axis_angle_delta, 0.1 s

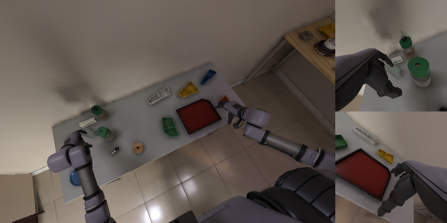R 315 -442 147, 0 0 -100, 100 0 0, 96, tips 15 -12 123, 26 105 124, 5 106 125, -16 106 122, -40 102 103. L 514 329 148, 6 -11 -99, -98 -20 -4, 45, tips 15 -4 124, 24 -84 126, 5 -43 74, -11 -40 66, -27 -38 59. Base. Camera 211 -24 895, 33 -15 -93, -43 -90 0

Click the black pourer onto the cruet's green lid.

right position: 0.0 0.0 0.0; rotation: -0.57 -0.82 -0.02 0.1
left position: -4.5 -1.9 -1.1; rotation: -0.58 -0.17 0.80 8.8; gripper: 3.2; thumb: 0.0 -1.2 0.0; index: 0.0 0.5 0.0; middle: 0.0 0.0 0.0; ring: 0.0 0.0 0.0; little: 0.0 0.0 0.0
base: 0.0 0.0 0.0
